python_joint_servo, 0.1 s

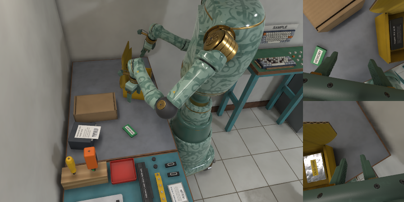R joints 0 3 -5 118 32 -112 40, 406 -247 135, 40 -10 -91, 0 -99 10, 32. L joints 39 35 -61 108 82 -111 69, 387 158 129, 7 -3 -100, -44 -90 0, 74. Torso joints 460. Base. Camera 229 1007 990, 5 -69 -72, -99 -13 6
right.servo_j([-0.002, 0.050, -0.083, 2.065, 0.553, -1.961, 0.694])
right.gripper.move(0.032)
left.servo_j([0.683, 0.619, -1.072, 1.881, 1.436, -1.941, 1.209])
left.gripper.move(0.074)
torso.move(0.460)
base.move(0.000, 0.000, 0.000)

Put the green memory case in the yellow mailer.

right.servo_j([-0.002, 0.049, -0.084, 2.065, 0.552, -1.962, 0.694])
left.servo_j([0.650, 0.762, -1.023, 1.915, 1.461, -1.862, 0.999])
left.gripper.move(0.071)
